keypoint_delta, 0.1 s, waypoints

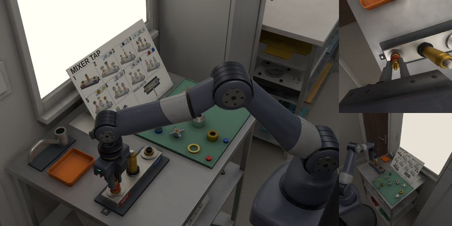R -154 981 820, 1 100 0, 52 0 85, 21. Base. Camera 1917, 1 65 76, 100 -1 0

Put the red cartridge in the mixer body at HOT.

R501502500493500491503501508 B501500500
